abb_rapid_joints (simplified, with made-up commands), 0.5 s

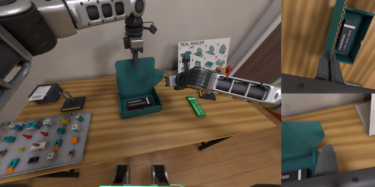R joints 66 52 -79 120 29 -62 64, 521 -154 924, 75 18 -64, 23 -97 0, 0. L joints 104 6 -97 58 104 -92 -26, 538 25 1020, 1 1 -100, -97 -22 -1, 2. Torso joints 390. Base. Head 0 48. Camera 118 0 1261, 67 0 -74, 0 -100 0
T_ROB_R: MoveAbsJ [65.8,52.4,-79.4,119.6,29.2,-62.0,64.4], v10, fine, tool0;
T_ROB_R: g_MoveTo 0.0;
T_ROB_L: MoveAbsJ [103.6,6.3,-97.5,57.8,104.1,-92.2,-26.2], v10, fine, tool0;
T_ROB_L: g_MoveTo 2.3;
Set_torso [389.8];
Set_base [0.0,0.0,0.0];
Set_head [0.1,48.0];

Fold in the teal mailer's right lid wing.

T_ROB_R: MoveAbsJ [67.9,46.0,-78.3,106.1,33.7,-57.3,57.8], v150, fine, tool0;
T_ROB_L: MoveAbsJ [103.2,6.4,-97.7,57.8,104.0,-92.0,-26.2], v10, fine, tool0;
T_ROB_L: g_MoveTo 0.0;
Set_base [0.1,-0.1,0.0];
